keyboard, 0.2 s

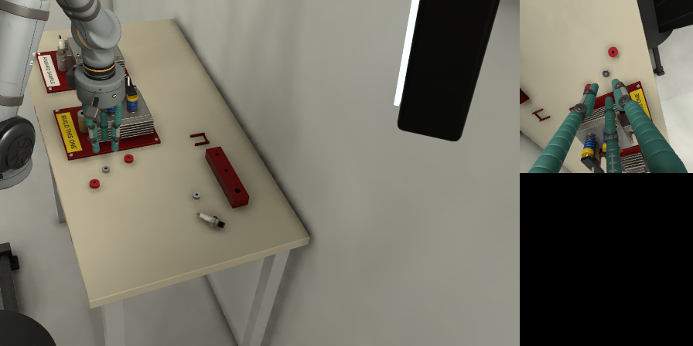R -230 881 937, 1 100 0, -73 1 -69, 33. Base. Camera 1808, 10 70 71, 99 -15 0

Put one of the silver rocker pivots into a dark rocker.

> d2 f25 s10 e6
